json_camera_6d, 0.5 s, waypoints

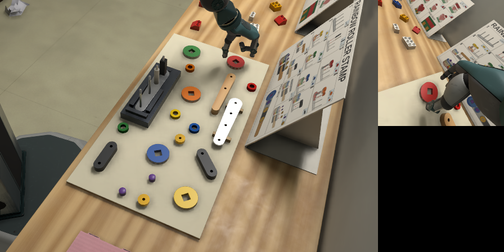R 152 -218 1107, -10 60 79, 99 -5 16, 47, tips 16 4 125, 15 89 126, 6 43 74. Base. Camera 763, 10 -62 -78
{"arm": {"position": [0.152, -0.218, 1.107], "rotation": [-0.138, -0.800, 0.584, 0.985, -0.050, 0.165], "gripper": 0.047, "thumb": [0.016, 0.004, 0.125], "index": [0.015, 0.089, 0.126], "middle": [0.006, 0.043, 0.074]}, "base": [0.000, 0.000, 0.000]}

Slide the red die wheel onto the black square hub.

{"arm": {"position": [0.148, -0.204, 1.135], "rotation": [-0.151, -0.798, 0.584, 0.983, -0.059, 0.173], "gripper": 0.042, "thumb": [0.015, 0.008, 0.125], "index": [0.015, 0.083, 0.126], "middle": [0.006, 0.043, 0.074]}, "base": [0.000, 0.000, 0.000]}
